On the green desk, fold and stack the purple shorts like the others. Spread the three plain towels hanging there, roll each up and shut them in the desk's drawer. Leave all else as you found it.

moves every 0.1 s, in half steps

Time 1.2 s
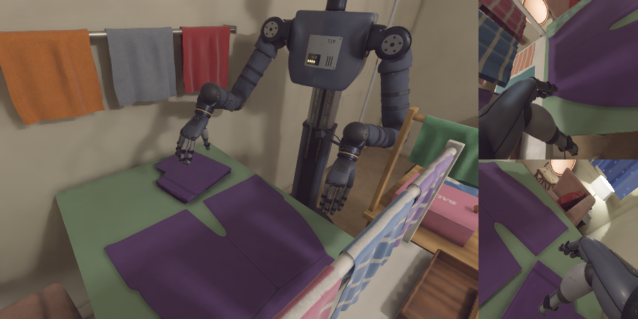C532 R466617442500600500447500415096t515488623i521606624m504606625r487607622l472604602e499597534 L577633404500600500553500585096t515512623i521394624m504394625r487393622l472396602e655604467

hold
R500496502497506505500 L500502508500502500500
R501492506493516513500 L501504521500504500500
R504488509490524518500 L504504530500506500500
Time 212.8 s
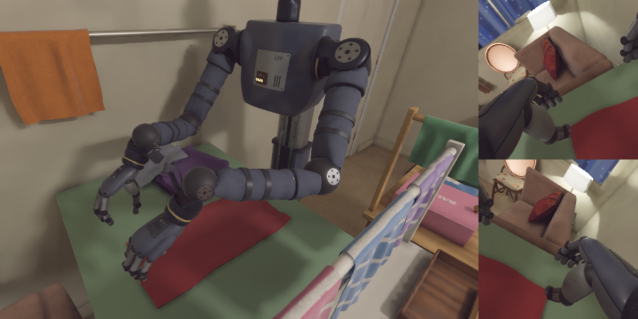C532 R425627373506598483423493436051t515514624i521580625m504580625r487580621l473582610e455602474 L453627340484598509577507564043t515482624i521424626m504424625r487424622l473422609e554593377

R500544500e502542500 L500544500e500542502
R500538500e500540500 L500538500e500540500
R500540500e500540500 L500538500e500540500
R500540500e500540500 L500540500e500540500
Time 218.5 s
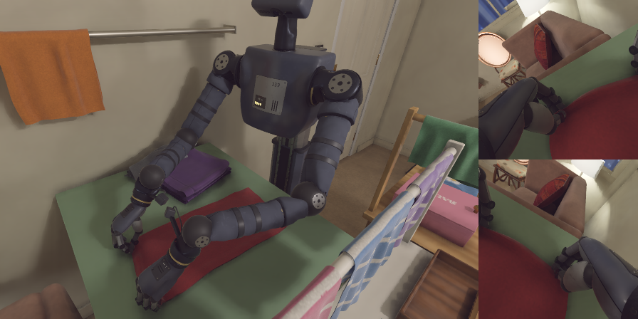C532 R425659373508598484423496436000t515552618i521557624m504554623r487554621l472556609e450620476 L450658339486598511577504564000t517457622i522442625m504442625r487446622l473444609e551614380

Rt503513493i499485494r500498500l501498500 Lt502475487l500502500
Rt503512495i499486495 Lt502472485i496519492m501510496r500502500
Rt504517491i499483493m500494498 Li496520492m501510496r500502500l500502500
Rt504519489i499482492m500493497l500499500 Lt502471484
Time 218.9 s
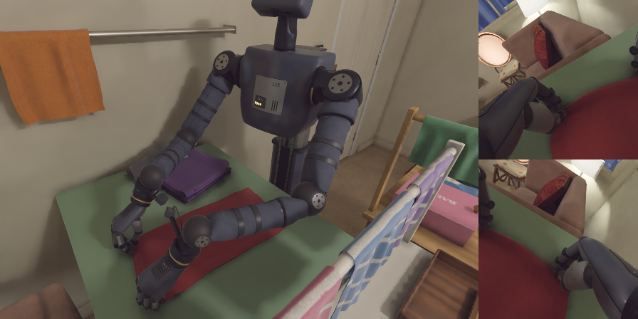C532 R425659373508598484423496436000t515552619i520557625m504554623r487553621l473555609e450620476 L450658339485598511577504564000t518457622i521442625m504444625r487448622l472446610e551614380

Rt504520488i499481492r500499500l500499500 Li498521491m500510495
Ri500480492 Lt500471484m500509496r500501500l500502500
Rm501493497r500499500l500499500
Ri503479491r500499500 Lr500501500
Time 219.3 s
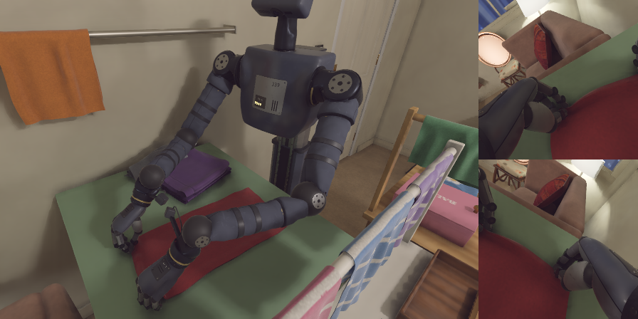C532 R425659373508598484423496436000t514552619i516558625m504553623r487552621l473554609e450620476 L450658339486598511577504564000t521456622i528443625m504449623r487449622l472448610e551614380

Rt505521488m501493497l500499500 Lt499471484m501507497r500501500
Rm500492497r500499500
Rt504520488l500499500 Lr500501500
Ri495484493r500499500
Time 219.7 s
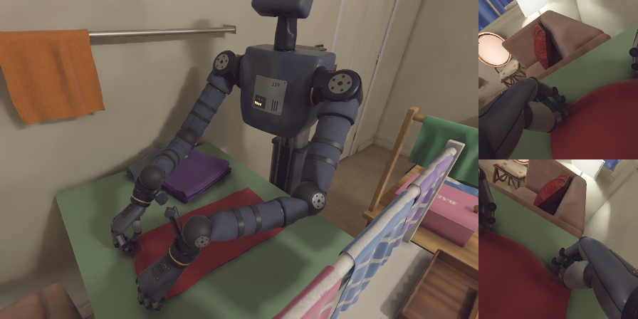C532 R425659373508598484423496436000t515557617i524550623m503552624r487551621l473552609e450620476 L450658339486598511577504564000t521456622i529443626m505449624r487450621l472448610e551614380

Rl500499500 Li491521491l500501500
Rt504514491i496489495m501494497r500499500
Rl500499500
Ri496489494r500499501 Lt501471483i495523490
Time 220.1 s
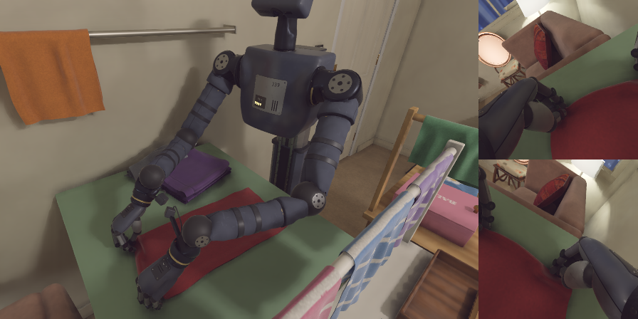C532 R425659373508598484423496436000t514559616i522548623m503550623r488550621l472551609e450620476 L450658340485598511577504564000t519455622i524442626m504449624r487451621l472449610e551614380

Ri498488494
R502498500498500502500 L502502498500500502500
R503492503494500507500i496491496 L504494501497500505500r500501500
R503488503492500508500i499489495 L505488503492498508500
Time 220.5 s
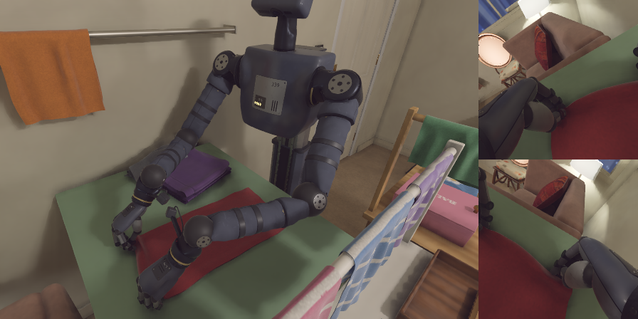C532 R425658373506598483424493436000t512561615i519547622m503550623r488549622l472551609e450621478 L450658340484598510577506564000t518454622i521441626m504449624r487451621l472449610e552615380

R503484503492500508500t507512493m502494497 L505484503492498508500t501475487i499522491m500506497
R505484505492500508500 L503484503492500508500t500483492i499517493m500504498
R503484505492500508500 L503484503491500510500t499489496i499514495m500502500
R502490502494500507500i497491495m501494497 L503490503
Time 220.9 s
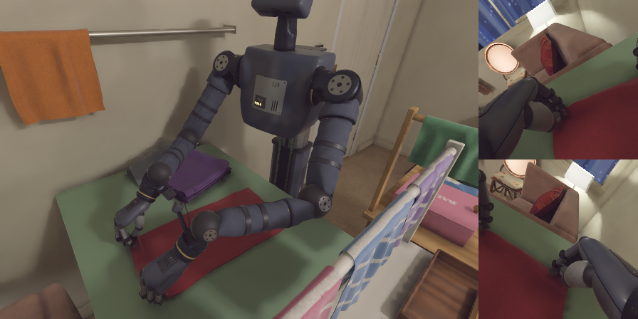C532 R426654374499597477424484437000t515561615i523546622m504550623r488549622l472551609e451622481 L451655340477597503575516564000t519455622i522441627m504449624r487452621l472449610e557617381

hold
Lm501503499
Ri497490495
hold
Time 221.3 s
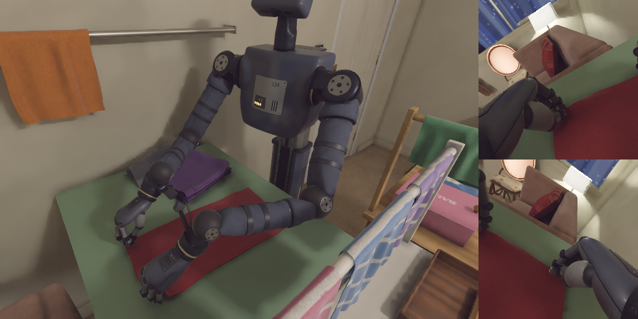C532 R426654374498597476425483437000t515562615i523546622m504550623r488549622l472551609e451623482 L451654340476597503575517564000t519455623i521441627m504449624r487452621l472449610e557618381

Rt503507496i497493497m501495498r500501500l500501500
R500500500502500498500t500493504i497502500m499500500r500503500l500503500
R498500500505500497500t498475509i499512502m499509501r500510500l500510500
Rt499476511i501511502m500505502r500505500l500505500
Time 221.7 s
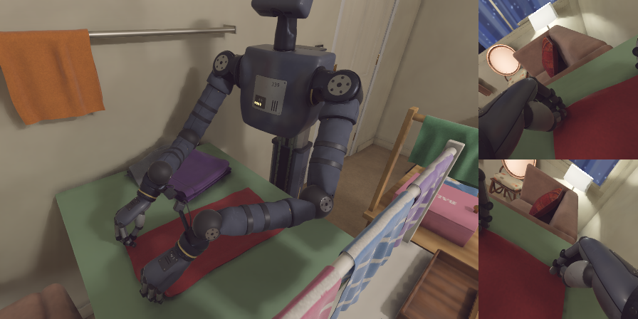C532 R426654374499597477424485436000t514561616i522548622m503551623r488553622l472555609e451622481 L451654340476597503575517564000t519455623i521441627m504449624r487452621l472449610e557618381

R500500500504500499500t499469510i502516502m500511502r500508499l500509500
R500500502505500497500t499474510i502511503m500506502r500502500l500503500
Rt499470508i502516503m499510501r500509500l500508500
R498500500502500498500t498473509i502512504m500506502r500502500l500501500
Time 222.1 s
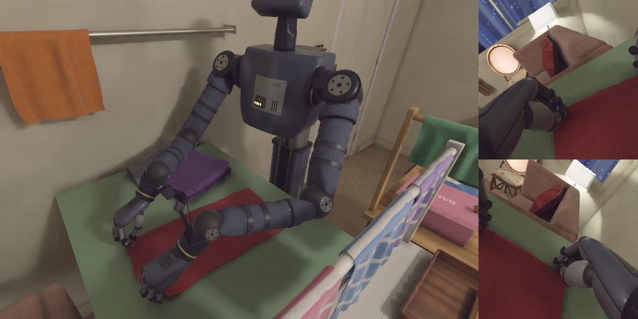C532 R425654374501598480424487436000t514561616i523551621m503553623r487560622l472563609e450622480 L451654340476597503575517564000t519455623i521441627m504449624r487452621l472449610e557618381

R498500500504500499500t498470508i503516504m499513502r500507500l500506500
R500500500505500497500t497475507i502510503m500505502r500501500l500501500
R500502500505502497500t499484501i501508501m500509501r500506500l500507500
Rt500494500i499502500m501502500r500501500l501500500
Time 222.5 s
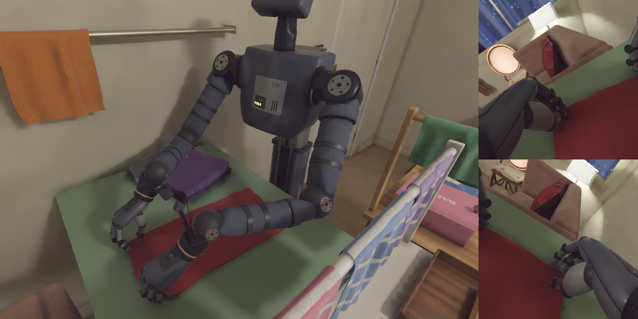C532 R425654374503599483424491436020t512530624i525566625m503564626r487566622l472567609e450621478 L451654340476597503575517564000t519455623i521441627m504449624r487452621l472449610e557618381

R500500500502500498500t501490500i498507500m501509500r500508500l500508500
R500500502505500497500t502499500i498500500m501501500r500501500l500501500
R498500502505500497500t502492500i498508500m500508500r500508500l500509500
Rt501499500i498501500m500501500r500501500l500502500
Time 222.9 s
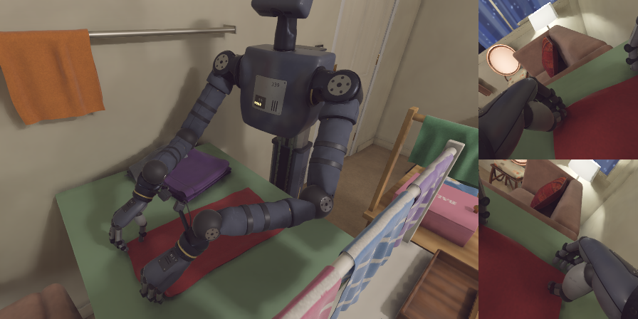C532 R425654374504599486423494436033t513523624i523571625m504570626r487571622l472573609e449620477 L451654340476597503575517564000t519455623i521441627m504449624r487452621l472449610e557618381

R500500498502500498500t501491500i499508500m500509500r500509500l500509500
R500502498505500497500t501498500i499501500m500502500r500501500l500501500
R500502500505500497500t501492500i499508500m500508500r500508500l500507500
R500502500l500505500
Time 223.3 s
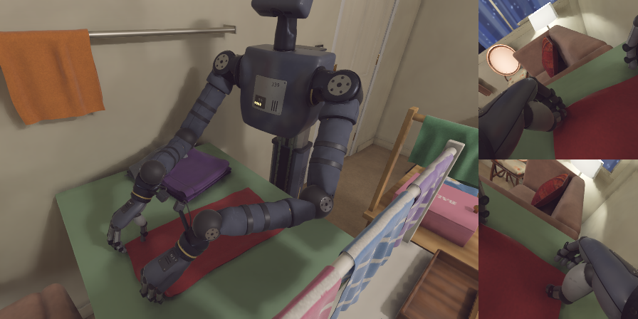C532 R425655374506599489423497436045t515517624i521577625m504577626r487577622l472579610e449619476 L451654340476597503575517564000t519455623i521441627m504449624r487452621l472449610e557618381

R500504500502500498500
R500506500i500501500
R500508500
R502512500
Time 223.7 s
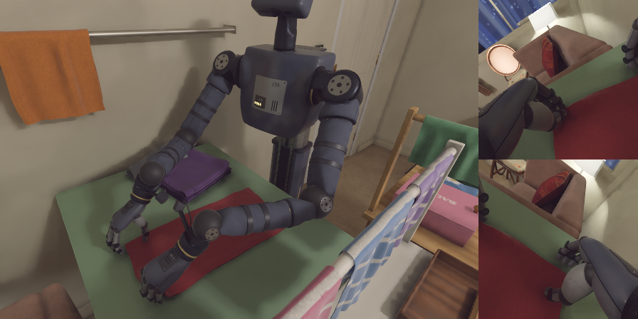C532 R425656374507599490423498436054t515512624i521582625m504582626r487582622l472584610e449619475 L451654340476597503575517564000t519455623i521441627m504449624r487452621l472449610e557618381

R502516500
R500516500
R500510502
R500508502
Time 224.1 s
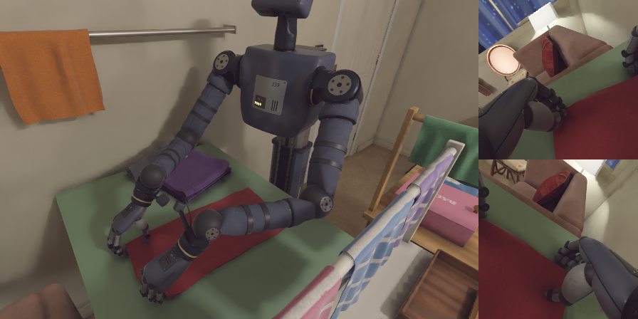C532 R425658374507599489423498436055t515512624i521582625m504582626r487582622l472584610e450620475 L451654340476597503575517564000t519455623i521441627m504449624r487452621l472449610e557617381

hold
hold
Rt501502500i500498500m500498499r500498500
Rt501505500r500494500l500494500
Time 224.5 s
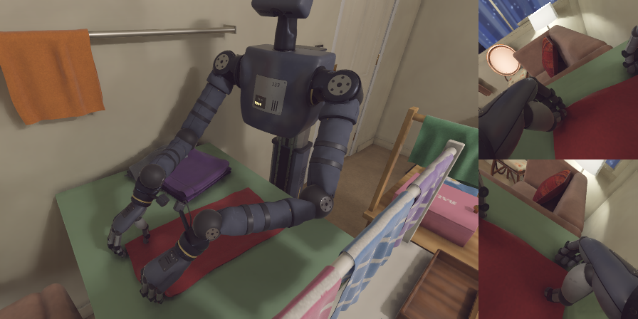C532 R425658374507599490423499436054t515512624i521581625m504580625r487581622l472584610e450620475 L451654340476597503575517564000t519455623i521441627m504449624r487452621l472449610e557618381

Rt500501500i500499500m500499500r500498500l500497500
Rt500505500i500498500m500499500r500495500l500495499
Rt501518498i500492499m500496500
Rt500502500i500499500m501500500r500499500l500500499
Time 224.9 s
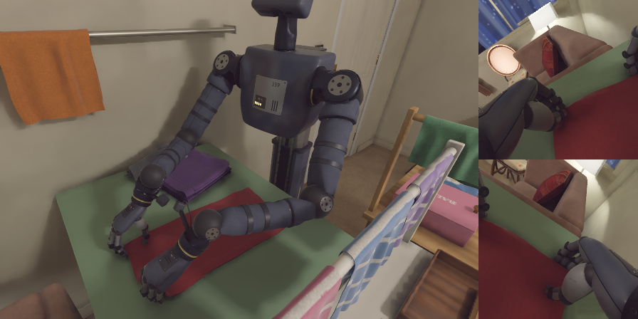C532 R425658374507599490423499436042t515519624i521575625m504578625r487575622l472577609e450620475 L451654340476597503575517564000t519455623i521441627m504449624r487452621l472449610e557618381

Rt501514498i500493499m500496499r500497500l500497500
Rt502524495i500487498m500491499r500495500l500495500
Rt502527493i499485497m500490498
Rt502524492i499486497m500490498r500495500l500495500
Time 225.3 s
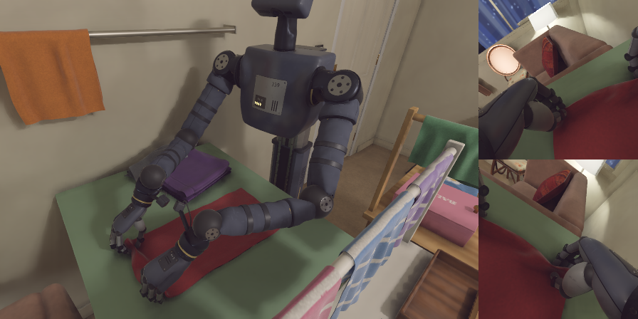C532 R425659374507599490423498436009t517542619i520563623m504569623r487571622l472573609e450620475 L451654340476597503575517564000t519455623i521441627m504449624r487452621l472449610e557618381

Rt500507498i500494499m500493499r500493500l500493500
Rt499496503i500498501m500497501r500493500l500493500
Rt499494503i500499501
Rt499490503i500503501m500502501r500500499l500501501
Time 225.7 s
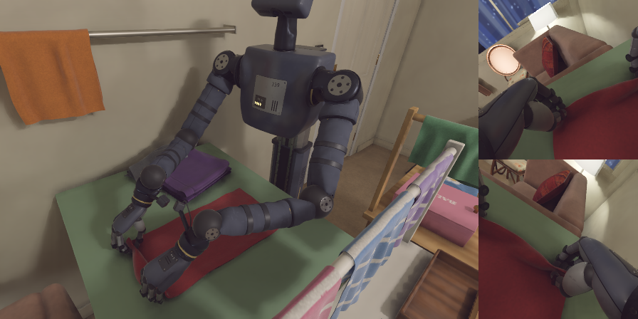C532 R425659374506599489423498436009t516539621i520561624m504565624r487565622l472566609e450620475 L451654340476597503575517564000t519455623i521441627m504449624r487452621l472449610e557618381

Rt499486503i500507501m500505501r500505500l500506501
Rt499484503i501510501m500507501r500507500l501508500
Rt499485503m500507502
Rt499487502m500504501r500503500
